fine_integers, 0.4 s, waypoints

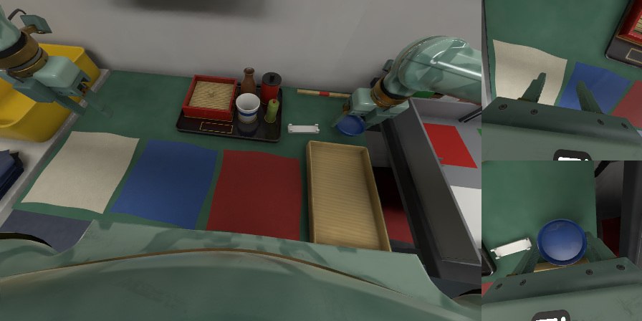R 519 -293 51, 15 1 -99, 0 -100 -1, 86. L 412 380 149, 8 -1 -100, 1 -100 1, 60. Base. Head 6 64. Camera 177 6 439, 43 4 -90, 10 -100 0
51910,-29259,5056,-31223,52,-2378,8585,41200,38028,14882,31291,121,1224,6013,0,0,0,979,11198

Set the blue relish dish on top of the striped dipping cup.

51714,-27268,12056,-31234,183,-2425,8193,41155,38001,14947,31289,122,1228,6013,17,-46,-11,985,11180
